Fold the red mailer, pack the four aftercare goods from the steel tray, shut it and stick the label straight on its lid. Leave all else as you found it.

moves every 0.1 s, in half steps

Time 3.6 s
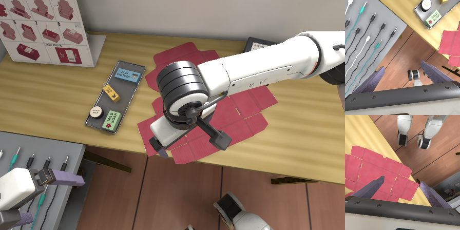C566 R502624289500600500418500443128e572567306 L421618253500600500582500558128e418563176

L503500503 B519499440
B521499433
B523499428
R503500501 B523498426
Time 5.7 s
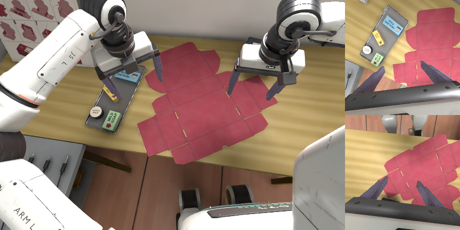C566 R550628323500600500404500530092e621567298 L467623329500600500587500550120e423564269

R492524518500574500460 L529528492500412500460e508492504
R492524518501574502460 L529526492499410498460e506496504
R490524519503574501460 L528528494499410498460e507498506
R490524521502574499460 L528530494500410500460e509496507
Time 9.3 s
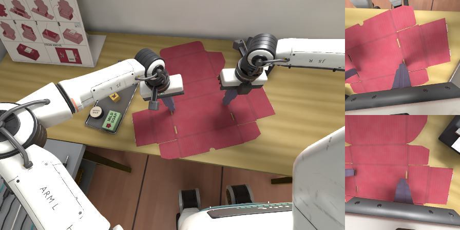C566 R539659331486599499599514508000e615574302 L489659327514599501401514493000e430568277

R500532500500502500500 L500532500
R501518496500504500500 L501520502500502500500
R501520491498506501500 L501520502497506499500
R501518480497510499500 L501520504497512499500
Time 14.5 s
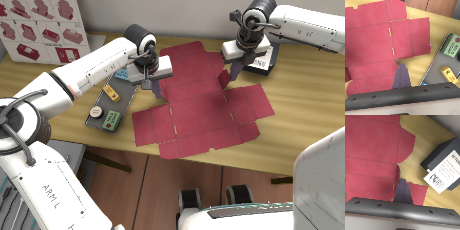C566 R545649351496600499598504521000e605573303 L479649337504600500402504479000e432566278

R432516484496500523500 L567514514506500476500
R439532486494500524500 L562530513507500474500
R447550488494500524500 L551550511504500477500
R459558492496500518500 L539558509504500482500
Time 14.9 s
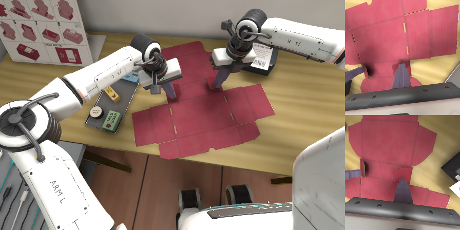C566 R532657348480598495596521520000e603580305 L491657340520598504404521480000e432572280

R479538495498500511500 L523538504502500489500
L507512502
hold
hold
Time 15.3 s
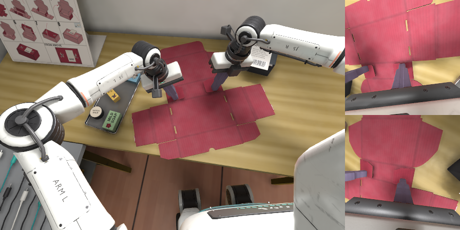C566 R531660348477597495595524520000e604583305 L493660340523597505405524479000e432575280

R492466503499500498500e489474498 L505466507501502502500
R490426508501500496500 L502428512499502504500
R496406512502500495500 L498404513500500506500
R507412506502500493500 L491412505498500507500
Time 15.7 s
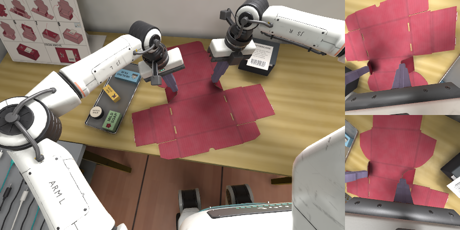C566 R530645350480598496596521520000e601576304 L493644342520598505404520480000e434569280

R545446490504500482500 L462446471495500517500e498456484
R590482472507500472500 L430482436493500526500
R613504465506500475500 L414502421494500525500
R616514468504500482500 L410514422497500520500
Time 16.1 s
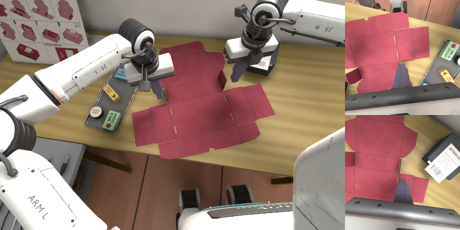C566 R549641344497600500598503521000e610567301 L478641329503600501402504480000e429562273

R614522473500500489500 L407524427496500512500
R612528474 L406530430
R613534476 L407534432e432526418
R607540478 L412540434
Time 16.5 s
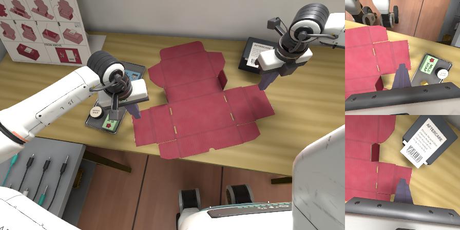C566 R573647338499600500598501520000e631568295 L457647314500600500402500480000e414566258

R587560483e564522470 L430560449e451552437
R562578488 L451578465
R530566493499500498500 L477566483
R503542497 L497540497
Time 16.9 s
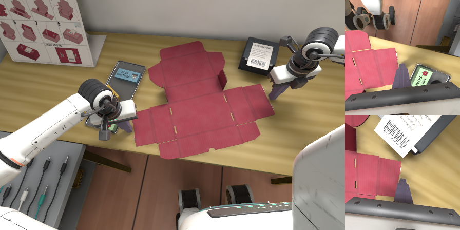C566 R584661336500600500598500521000e641574290 L448661308500600500402500480000e406575248

R489518498 L509518501
R484504497 L516506503
R480504497 L518504504
R482504498 L518504504
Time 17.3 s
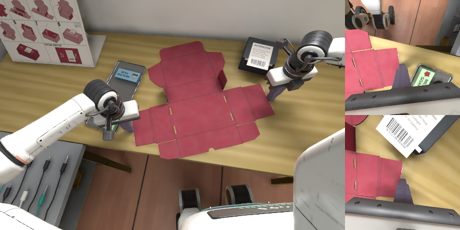C566 R583662335501600500598499520000e639574291 L449662308499600500402499480000e407575250

hold
hold
R484502497 L518502502
R484500497 L518500502
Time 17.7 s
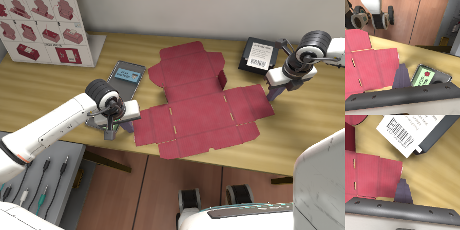C566 R583662335502600500598498520000e639574291 L449662308497600499402497479000e407575251

R484496497 L518496502
R484490497 L520490501
R480478497 L520478503
R475466494 L523466504
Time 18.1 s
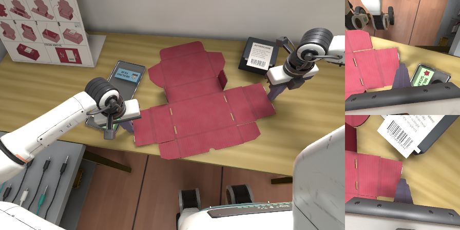C566 R583659335503600500598497520000e639573291 L450659308497600499402497479000e407574251

R468458493 L530458506
R463456492 L535456509
R454458489 L544458510
R447466488 L551466511
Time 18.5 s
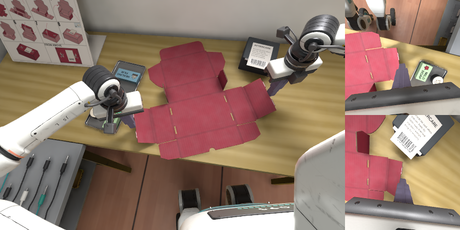C566 R577649334502600501598497520000e637569291 L455649309497600499402497479000e409571252

R442478487 L553478512
R452488490 L548488510e516482520
R489502498e497494499 L510502503
R527510499 L476510487
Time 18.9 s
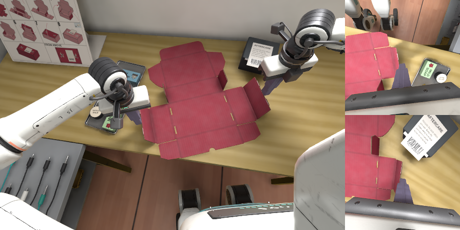C566 R573646333501600500598499520000e633566293 L459646310499600500402499479000e412567255

R527502463 L492500454
R508488416 L531486421
R490490397 L554490410
R480510399 L558510415
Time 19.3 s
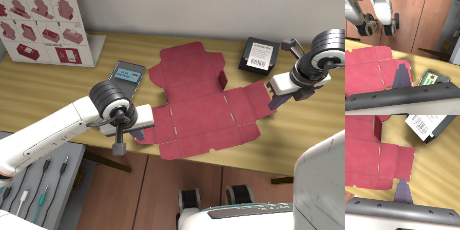C566 R574645316500600501598500521000e641565287 L466645293500600500402500480000e407569248

R479546425 L548546440e503500509
R484570455 L534572466
R490554478 L520554484
hold
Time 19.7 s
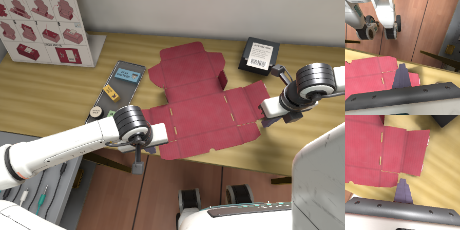C566 R570656307500600500598500520000e641569289 L472656287499600500402499480000e409571251

hold
L500500500
R500502500 L500504500
R499514496e494496502 L505514496
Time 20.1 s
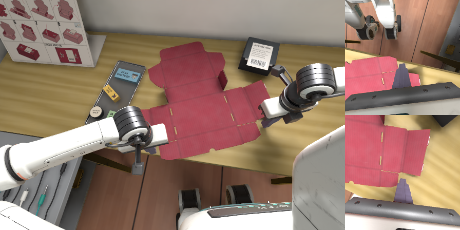C566 R570656307500600500598500520000e641569289 L472656286500600500402500480000e409571251

R497528492e494506507 L511526494
R496532495e493512509 L509530497
R494528496 L508528499
R490516497 L511516500
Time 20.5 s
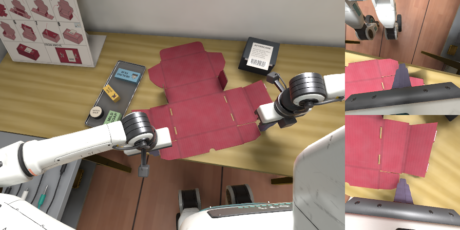C566 R570662306500600500598500521000e639570290 L474662286499600500402499480000e410572255

R484506497 L514506503
R480506497 L517506505
R482504496 L518504504
hold
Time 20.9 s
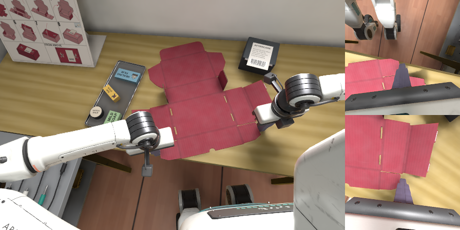C566 R569662305503600500598497520000e637570292 L475662286497600499402497479000e411571257

hold
hold
R486502497 L514504503
R489500498 L512500504
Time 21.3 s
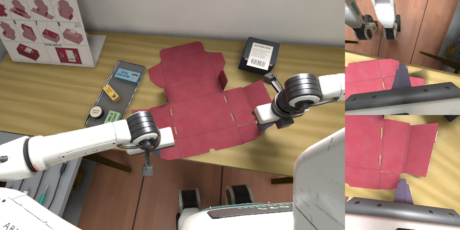C566 R569662305503600500598497520000e637570292 L475662286497600499402497479000e412571257

R490496497 L511496502
R489490498 L512490504
R486474497 L514474503
R482460496 L517460505
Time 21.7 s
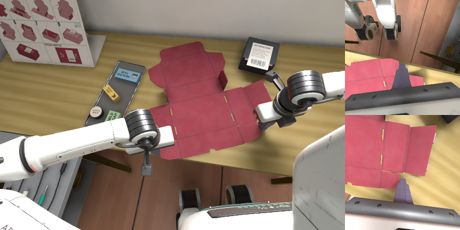C566 R568658305502600500598498520000e637569291 L476658286498600499402498479000e411571257

R470450494 L528450507
R466452493 L535452509e514470510
R482484496 L518484504
R507522502 L491520499
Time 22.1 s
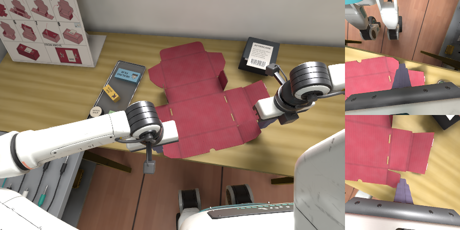C566 R566652305502600500598498520000e636565291 L478652286498600499402498479000e413566257

R521542505 L477542496
R521546505 L477546496
R508536504 L491536499
R493520498 L507520502
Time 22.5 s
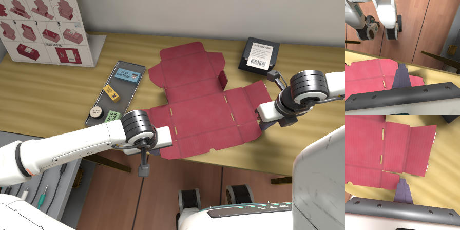C566 R569660305500600500598500521000e639570290 L475660286500600500402500480000e410571254

R483488495e485486505 L518488504
R475458494 L525458506
R456444490 L544446510
R442452487 L558452513501500497500e536460536
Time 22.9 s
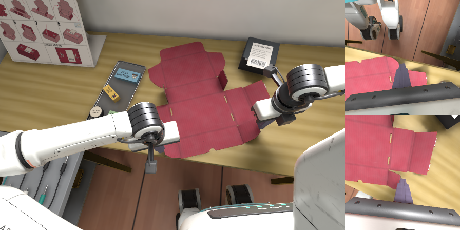C566 R563651304501600500598499520000e635566291 L481651287499600500402499479000e414567258

R431474485497500510500 L569472515503500490500
R428496484496500518500 L570496517505500483500
R432514484496500523500 L568514516504500477500
R439532486496500523500 L561532514506500475500
